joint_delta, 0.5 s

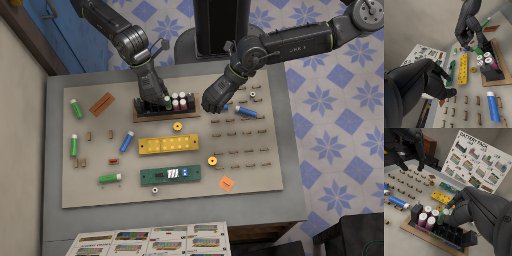R joints -2 50 -13 131 37 -64 47, 433 -207 106, 4 34 -94, 100 -1 4, 6, tips 13 27 104, 13 53 105, 5 38 53, -9 36 47, -18 35 43. L joints 71 25 -90 108 39 -48 37, 482 -79 141, 19 -11 -98, -52 83 -20, 11, tips 13 -23 105, 13 -56 106, 5 -37 62, -8 -34 55, -18 -33 50. Torso joints 810. Base. Camera 960 -101 1364, -32 -3 -95, 7 100 -6

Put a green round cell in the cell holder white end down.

R498494491486495509494494t500509497i501492497m500500500r500500500l500499501 L500500500500500500500501t500500500i500500500m500500500r500500500l500500500 B500500500
